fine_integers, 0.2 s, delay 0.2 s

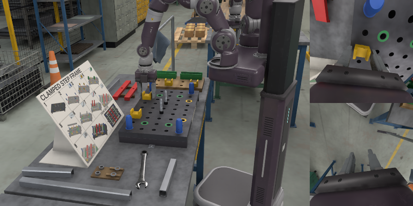R 233 -381 180, 0 0 -100, 75 66 0, 40. L 379 320 49, 0 0 -100, -93 -37 0, 55. Base. Camera -473 1485 643, 52 -75 -40, -83 -56 -3
23269,-38110,18004,12863,28637,10,3992,37869,32014,4928,25939,-17677,-8,5528,0,0,0

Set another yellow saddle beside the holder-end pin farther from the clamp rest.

23274,-38117,18002,12865,28640,23,3992,37869,31903,7764,25942,-17683,-1,5529,-1,-1,0
